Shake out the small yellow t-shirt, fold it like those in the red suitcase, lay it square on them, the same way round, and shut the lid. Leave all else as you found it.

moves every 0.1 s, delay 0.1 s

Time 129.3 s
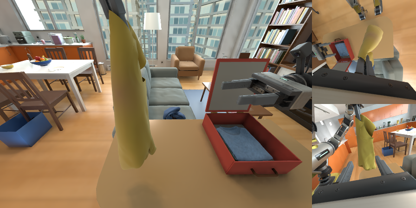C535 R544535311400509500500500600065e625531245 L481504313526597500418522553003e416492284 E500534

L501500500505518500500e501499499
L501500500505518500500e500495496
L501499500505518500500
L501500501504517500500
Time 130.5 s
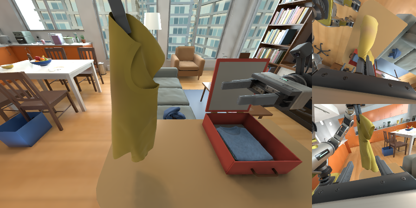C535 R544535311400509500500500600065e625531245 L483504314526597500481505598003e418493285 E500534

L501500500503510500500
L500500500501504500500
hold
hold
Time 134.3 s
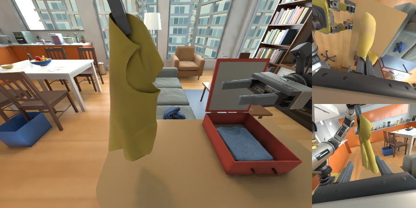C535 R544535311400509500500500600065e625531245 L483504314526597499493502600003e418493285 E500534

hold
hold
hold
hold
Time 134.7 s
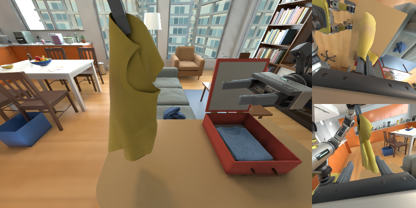C535 R544535311400509500500500600065e625531245 L483504314526597499493502600003e418493285 E500534

hold
hold
hold
hold
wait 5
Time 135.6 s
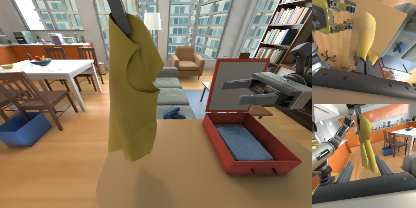C535 R544535311400509500500500600065e625531245 L483504314526597499493502600003e418493285 E500534

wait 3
R498501500500500500496
R488507500
R476513500500500499492
R471517500e496494513
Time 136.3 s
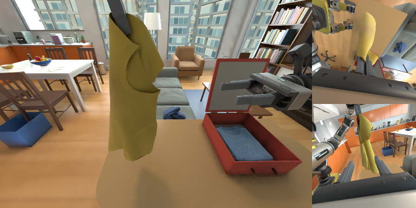C535 R540537311400509500500500600057e625530247 L483504314525597500493502600003e418493285 E500534

R471517501500501499496 Le499497497
R471516501500501499500
R471517500500500498496
R471517500
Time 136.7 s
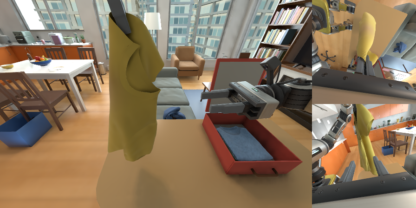C535 R527545312401511500500500600049e622528255 L483504314525597499493502600003e418493285 E500534

R471517501500501499496
R471517500500501499500
R472517500500500499497
R472517500500500499500
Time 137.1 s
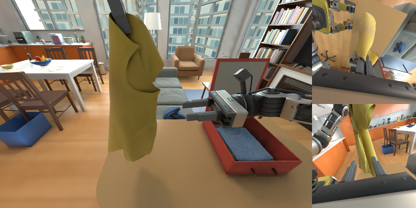C535 R514552312401513501500500600042e618529264 L483504314525597500493502600003e418493285 E500534

R473515500
R483509500500500499500
hold
hold
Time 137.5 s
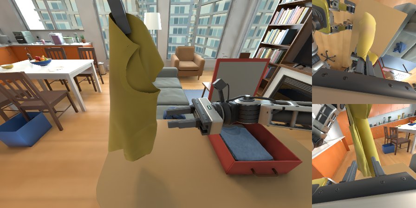C535 R505557312401514500500500600042e615531270 L483504314526597499493502600003e418493285 E500534

hold
hold
hold
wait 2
R491502500
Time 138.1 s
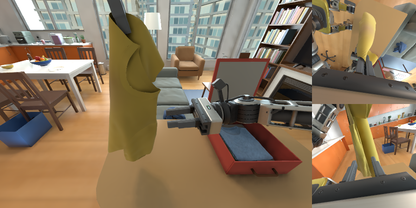C535 R505557312401514500500500600042e615531270 L483504314526597499493502600003e418493285 E500534

R482503500e490499514
R478503500
R478503500
R478504500
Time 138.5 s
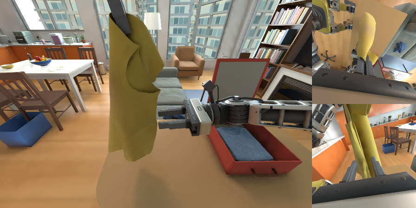C535 R497559312401514500500500600042e610531276 L483504314526597500493502600003e418493285 E500534

R480503500
R488502500
hold
hold
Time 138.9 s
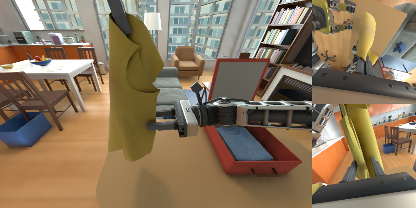C535 R491560312401514500500500600042e607533280 L483504314526597499493502600003e418493285 E500534

hold
hold
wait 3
R500500500500500500479
hold
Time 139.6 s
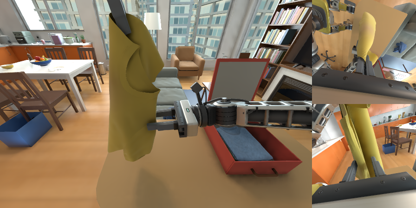C535 R491560312401514500500500600035e607533280 L483504314526597499493502600003e418493285 E500534

hold
hold
hold
hold
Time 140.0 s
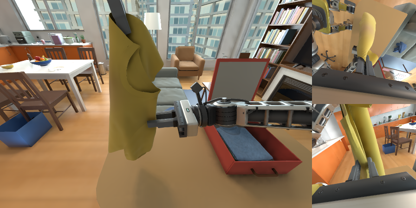C535 R491560312401514500500500600021e607533280 L483504314526597499493502600003e418493285 E500534

hold
hold
hold
hold
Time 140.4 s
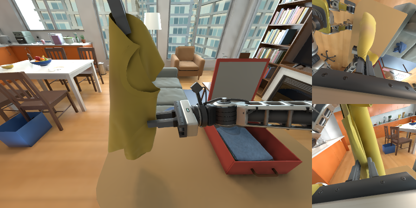C535 R491560312401514500500500600021e607533280 L483504314526597499493502600003e418493285 E500534

hold
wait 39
R500500500500500500490
R500500500500500500490
R500500500500500500494
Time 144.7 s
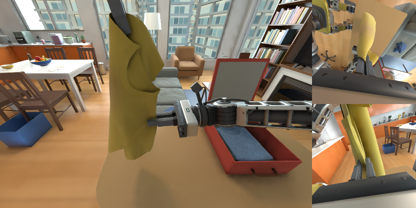C535 R491560312401514500500500600011e607533280 L483504314526597499493502600003e418493285 E500534

R500500500500500500494
hold
hold
hold
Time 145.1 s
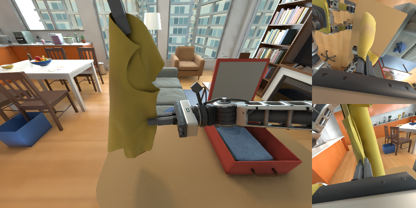C535 R491560312401514500500500600003e607533280 L483504314526597499493502600003e418493285 E500534

hold
hold
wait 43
R504497500500500497500 L499501500498492500500
R509494500500500494500 L497502500496485500500
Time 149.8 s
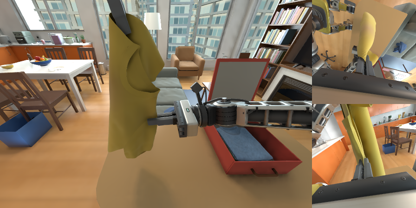C535 R492559312401515500500500600003e607531279 L483505314526597500489504599003e417493284 E500534

R511492501500500493500 L496502500495483500500
R511493501500500492500 L496502500495482500500
R511493501500500492500 L497502501496482500500
R510493501500500493500 L497502500496482500500
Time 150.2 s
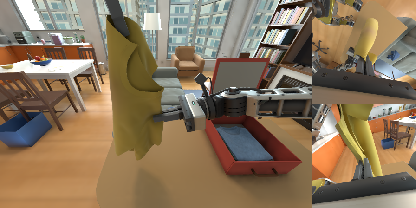C535 R497556312404528501500500600003e609520276 L481506314526597500460511591003e415492283 E500534

R510493501500500493500 L496503500495482500500
R511493501500500493500 L496503501495483500500e496497495
R511493501500500493500 L496502501495483500500
R511492501500500493500e496477491 L497502500495482500500
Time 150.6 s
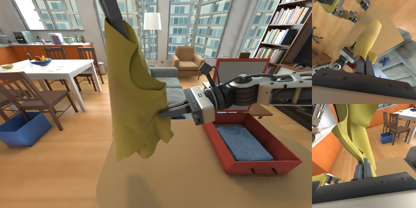C535 R501553313407536501501500600003e609512272 L480507315526597499440516578003e414491282 E500534

R511492501500500493500e497479491 L497503500495482500500
R511493501500500493500e498484491 L496503501495482500500
R511493501500500493500e499487491 L496502501495482500500
R511493501500500493500e499489492 L497502500496483500500
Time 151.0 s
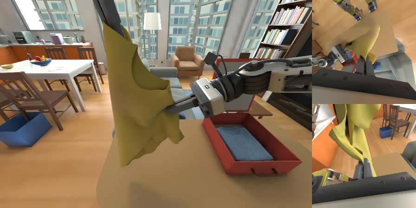C535 R506550313411546501501500600003e608504268 L478508315526597499421522557003e412491280 E500534

R511493500500499492500e500490492 L496502500496483500500
R511493500500499492500e499490493 L496503501495482500500
R511492501500500493500e499491493 L496503501495482500500
R511492501499500493500e499492493 L496502500495483500500
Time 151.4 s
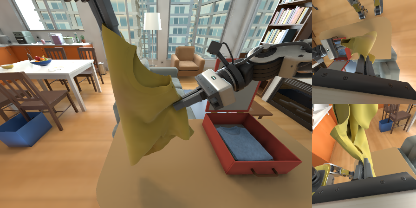C535 R512546313418557500500500600003e608500264 L476509315526597500408525529003e410490279 E500534

R511493501499500493500e499493493 L497502500495483500500
R511493501500500493500e499493494 L497502501495482500500
R511492501500500493500e499494495 L496502501496482500500
R511492501500500493500e499494495 L496503500496482500500
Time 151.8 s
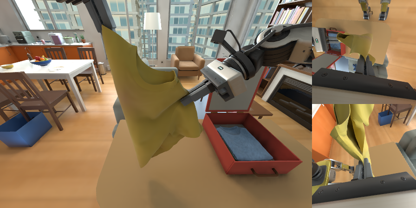C535 R516543314423564500500501600003e607497262 L475510315526597500404526505003e409489277 E500534

R510491501500500493500e498494496 L497503500495483500500
R508490500500500493500e497494497 L498502501495483500500
R507490501500500493500e496493498 L499502501495482501500
R507490501500500493500e496494499 L499502500496482501500
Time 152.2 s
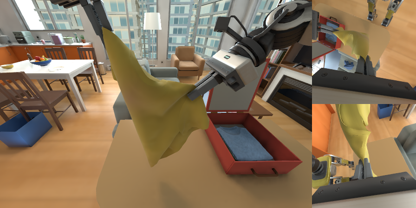C535 R520539314431572500501500600003e606494260 L474511315526597499406525478003e408489276 E500534

R508490501500500493500e496494499 L499503500496483500500
R508490501500500493500e496494499 L498503500495483500500
R507489501500500493500e495495500 L498502501495482500500
R507490501500500492500e495495501 L498502501496482500500
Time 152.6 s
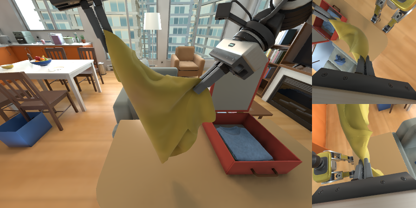C535 R523535315439579500501500600003e604492260 L473512316525597500415522452003e407487274 E500534

R508490501500499493500e495495501 L498503501496482500500
R508490501500499493500e495495501 L498502500496482500500
R507489501500500493500e495496501 L499502500495483500500
R507490501500500493500e495496502 L499502500495483500500
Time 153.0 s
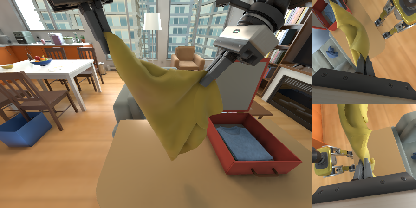C535 R527530315448585500500500600003e602490261 L473513316525597500431518430003e407486272 E500534

R508490501500500493500e495496502 L498503501495482500500
R508490501500500493500e494496502 L498503501496482500500
R507489501500500493500e494496502 L498503501496482500500
R508489501500500492500e494495503 L498502500495483500500
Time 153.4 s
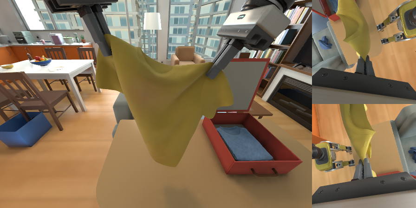C535 R530525316457590500500500600003e600488261 L472515316525597501453513413003e407485271 E500534

R508490501500500493500e494496503 L498502500495483500500
R508490502500500493500e494496503 L499502501496482501500
R508489501500500493500e493496503 L499503501496482501500
R508489501500500493500e493496503 L499502500495483500500
